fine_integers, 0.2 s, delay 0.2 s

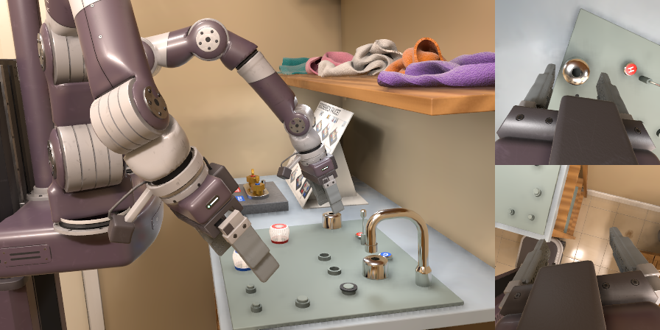R 277 -394 186, 50 23 -83, 43 -90 1, 94. L 546 158 69, 33 8 -94, 20 -98 -1, 66. Base. Camera 230 -970 423, 10 97 -21, 99 -12 -6
27697,-39374,18613,-28275,-6373,-8561,9396,54571,15754,6857,-30384,-3027,-5237,6573,0,0,0

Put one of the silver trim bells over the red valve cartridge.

27614,-39342,18645,-28281,-6385,-8574,9396,54545,15792,6207,-30445,-3053,-5279,6573,9,3,-1
